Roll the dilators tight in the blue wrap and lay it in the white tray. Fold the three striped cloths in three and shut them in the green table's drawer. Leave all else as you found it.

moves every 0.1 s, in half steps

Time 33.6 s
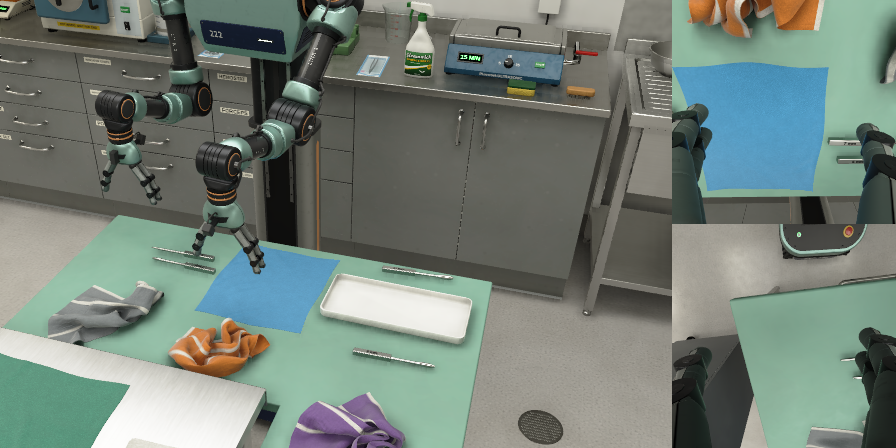C533 R372735634500600500594500466126t500425646i512574647m488574647e401701704 L445729556500600500406500534126t500575645i512426647m488426647e476682628

R501498502 L501498502
B495498500
B483494500
B469489500
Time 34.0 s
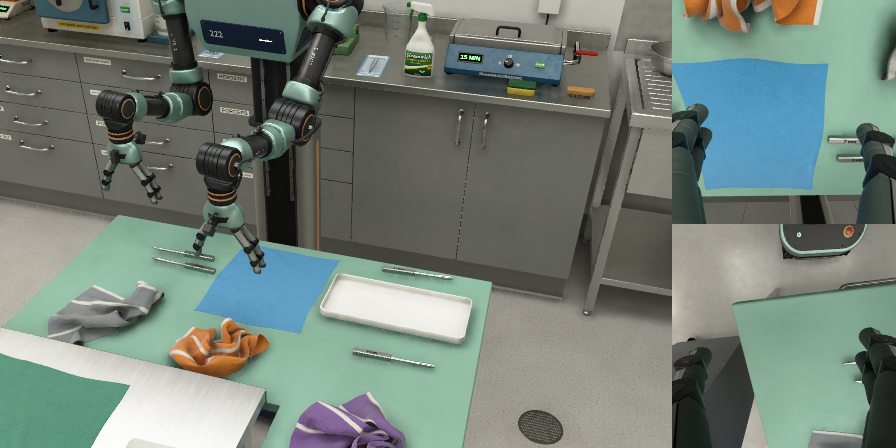C533 R372735635500600501594500466126t500425646i512574647m488574647e401701706 L445730557500600501406500534126t500575645i512426647m488426647e476682631

B461486500
B465487500
B480492500
hold
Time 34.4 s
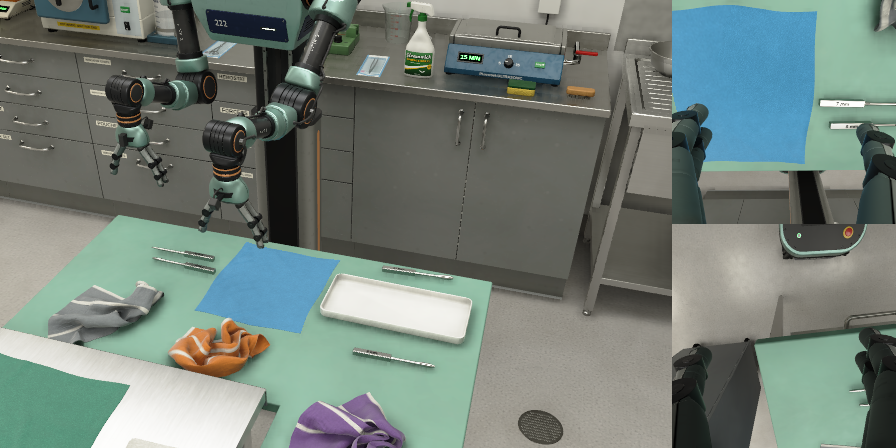C533 R372734655500600499594500466126t500425646i512574647m488574647e401701721 L444727577500600499406500534126t500575645i512426647m488426647e476682646

hold
hold
hold
hold
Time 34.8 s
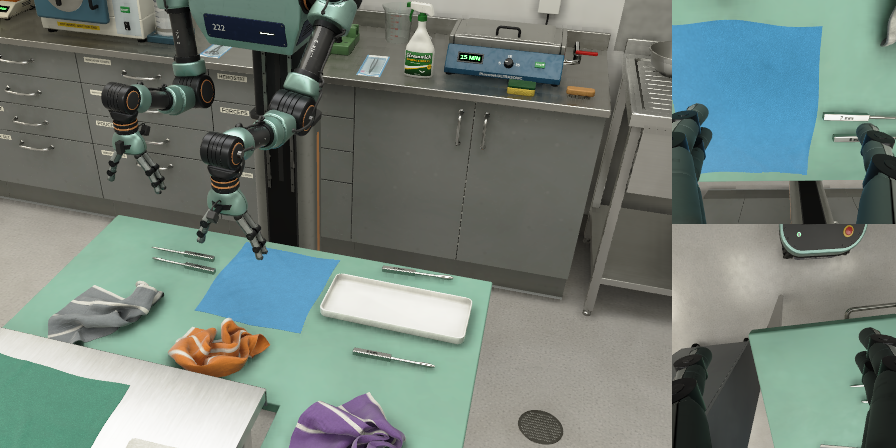C533 R371736649500600501594500466126t500425646i512574647m488574647e401701720 L445730570500600501406500534126t500575645i512426647m488426647e476682644

hold
hold
hold
hold
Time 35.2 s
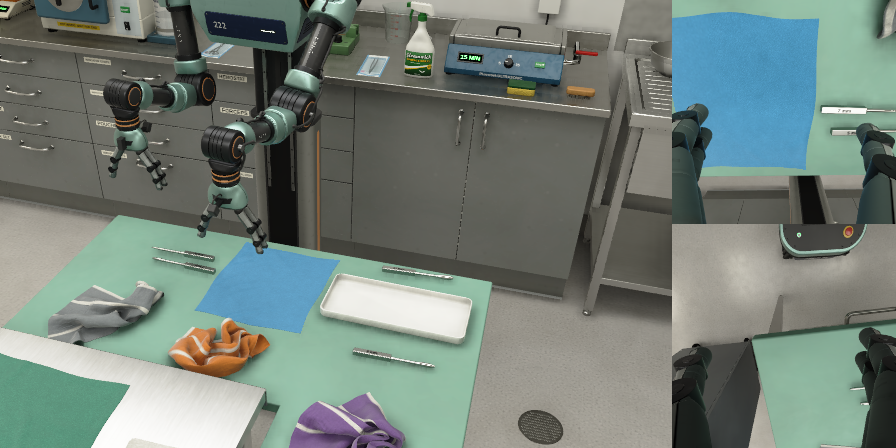C533 R372735651500600500594500466126t500425646i512574647m488574647e401701721 L444728573500600500406500534126t500575645i512426647m488426647e476682645

hold
B500498500
B499489500
B498474500
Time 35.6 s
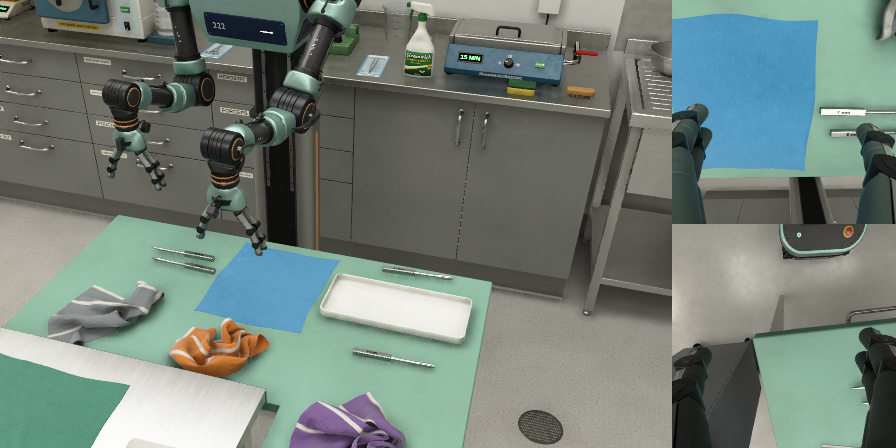C533 R370735651500600500594501466126t500425646i512574647m488574647e400701721 L443729573500600500406499534126t500575645i512426647m488426647e474682646

B497459500
B497452500
B497453500
B498465501
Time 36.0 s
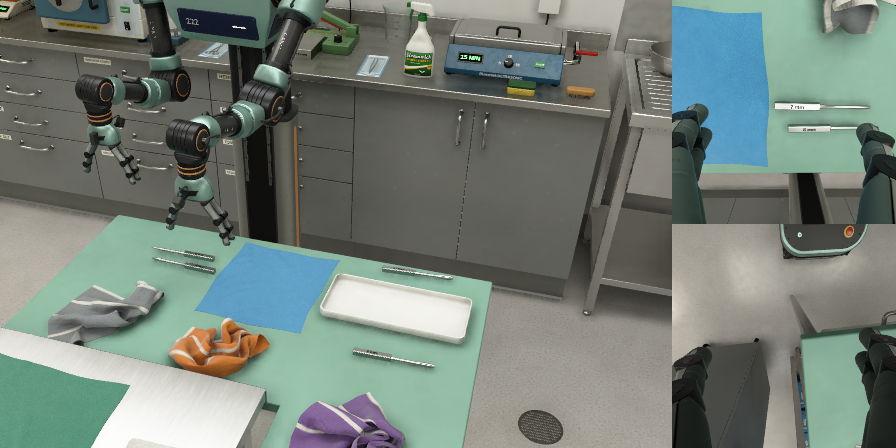C533 R352735659500600500594500466126t500425646i512574647m488574647e382701729 L425729581500600500406500534126t500575645i512426647m488426647e457682653

B499481501
hold
hold
hold
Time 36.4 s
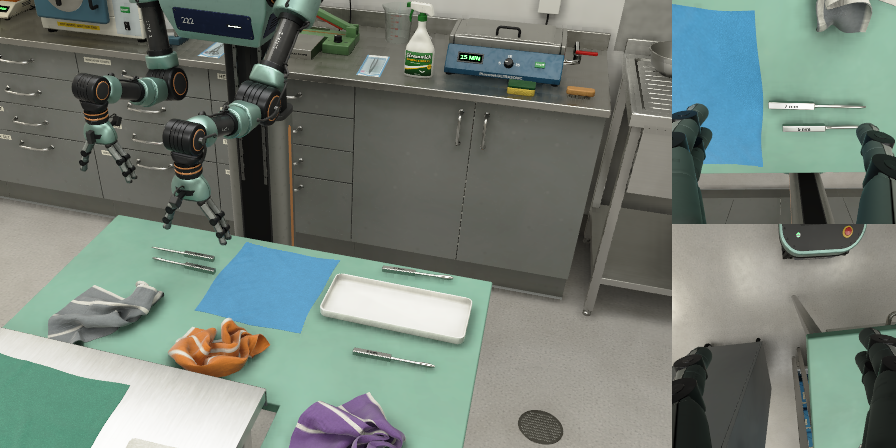C533 R351735660500600500594500466126t500425646i512574647m488574647e379701730 L424729581500600500406500533126t500575645i512426647m488426647e454682654

hold
hold
hold
hold
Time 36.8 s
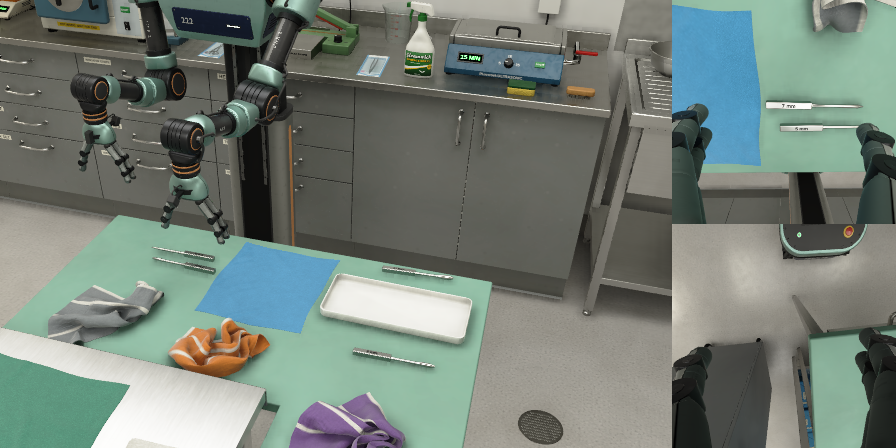C533 R349735661500600500594500466126t500425646i512574647m488574647e379701730 L422729582500600500406500534126t500575645i512426647m488426647e453682655

hold
hold
hold
L500498504500502500500t500494500i500506500m500506500
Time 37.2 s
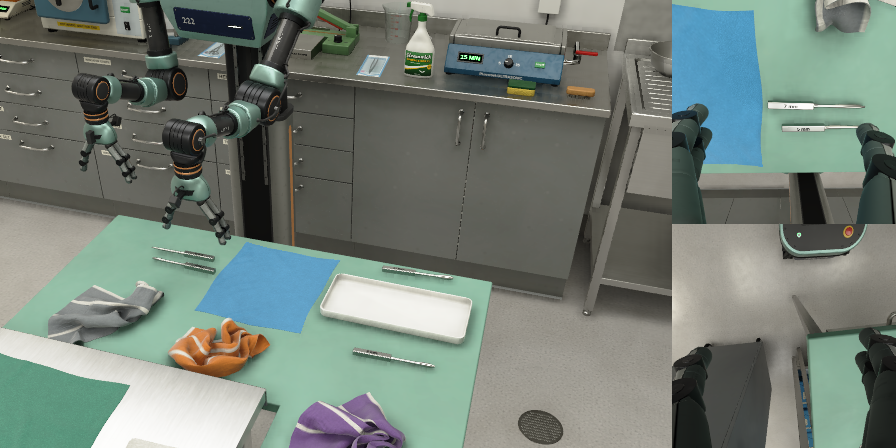C533 R350735660500600500594500466126t500425646i512574647m488574647e379701730 L423729582500600500406500534126t500575645i512426647m488426647e453682655

L498498505500504500500t500488500i500512500m500512500
L500498506500508500500t500488500i500512500m500512500
L503498507500514500500t500490500i500511500m500511500
L506498509500518500500t500493500i500511500m500511500
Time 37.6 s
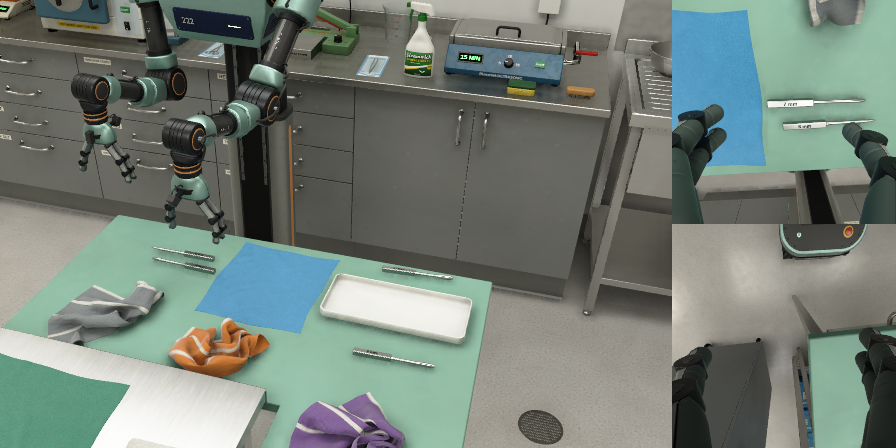C533 R349735660500600500594500466126t500425646i512574647m488574647e379701730 L423729583500600500409500541104t500561646i512441647m488441647e453683655

L504498509500522500500t500495500i500511500m500511500
L504498511500524500500t500495500i500511500m500511500
L503500514500526500500t500494500i500504500m500504500
L503500514500528500500t500493500i500504500m500504500
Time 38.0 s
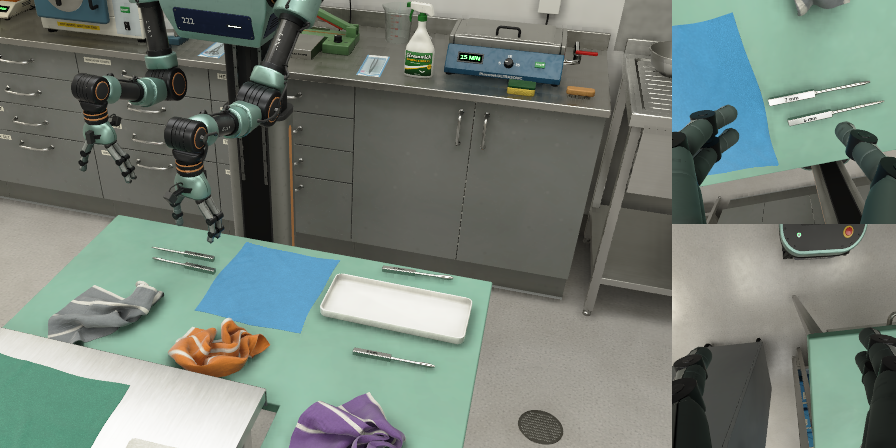C533 R349735660500600500594500466126t500425646i512574647m488574647e379701730 L423729585500600500418500557087t500554646i512451647m488451647e454684657

L503500512500528500500t500492500i500504500m500504500
L502500510500528500500t500501500i500502500m500502500
L502502510500528500500t500492500i500510500m500510500
L503502512500528500500t500497500i500502500m500502500
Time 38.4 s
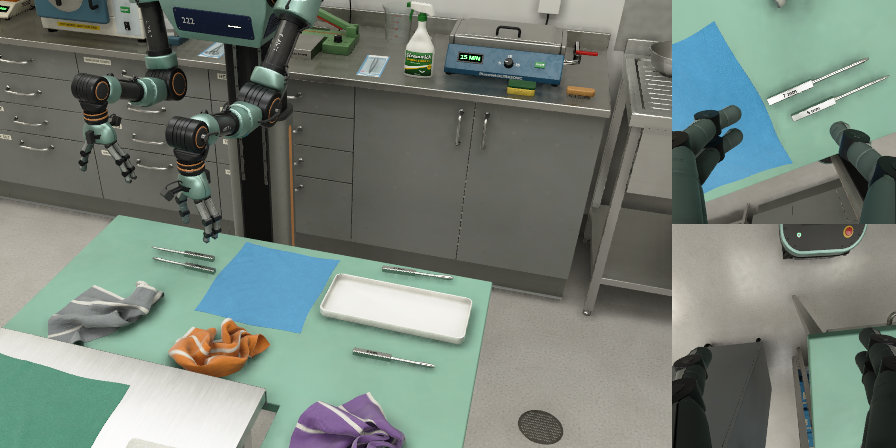C533 R349735660500600500594500466126t500425646i512574647m488574647e379701730 L424730587500600500429500571079t500551646i512455647m488455647e454685659

L503502512500528500500
L502502510500528500500t500495500i500503500m500503500
L502502510500528500500t500499500i500498500m500498500
L501504508500528500500
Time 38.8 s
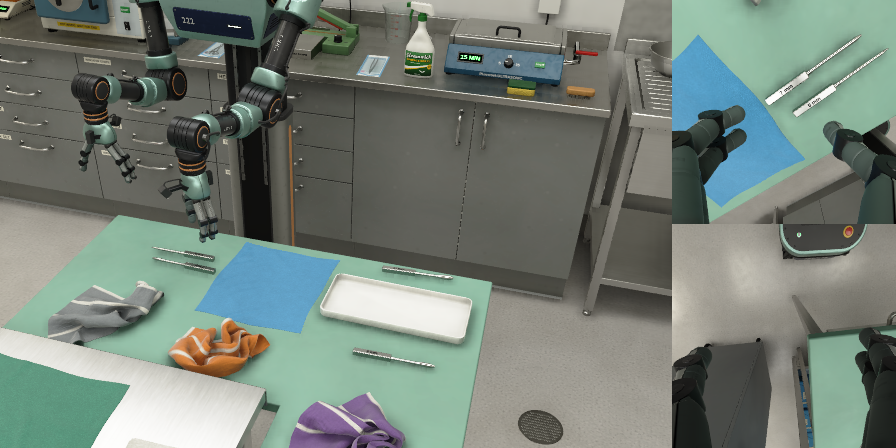C533 R349735660500600500594500466126t500425646i512574647m488574647e379701730 L424730588500600500445500584070t500545646i512458647m488458647e454686661

L499504509500528500500
L499504509498528501500
L499504509498528501500
L501506508500526500500
